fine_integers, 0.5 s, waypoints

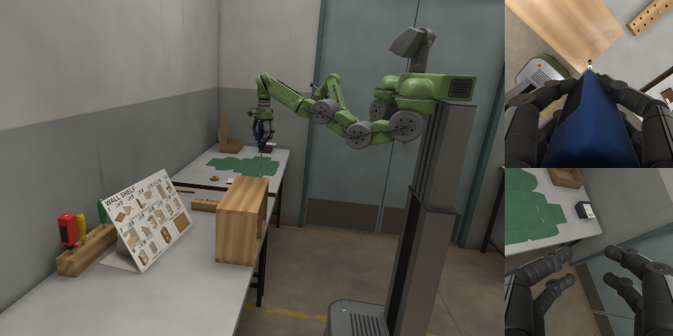R 425 -791 537, 40 -71 -57, -35 -70 62, 35, tips 19 -25 146, 18 26 147, -18 25 147, -18 -25 146. L 634 -53 426, -2 -1 -100, 71 -70 0, 19, tips 24 16 144, 18 -19 145, -18 -14 144, -18 16 144. Base. Camera 417 1426 755, 16 -94 -30, -98 -19 5
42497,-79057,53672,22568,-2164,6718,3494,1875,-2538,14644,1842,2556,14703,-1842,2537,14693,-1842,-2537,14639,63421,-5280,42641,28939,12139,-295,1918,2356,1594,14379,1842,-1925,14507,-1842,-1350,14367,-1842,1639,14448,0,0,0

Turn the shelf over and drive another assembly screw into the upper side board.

42489,-79012,53707,22552,-2158,6722,3523,1858,-2604,14644,1842,2600,14694,-1842,2571,14676,-1842,-2528,14644,63429,-5212,42124,29005,12019,-305,417,1965,-1519,12480,1342,2667,11591,-2242,2938,10481,-2342,-2666,11644,9,-2,-2
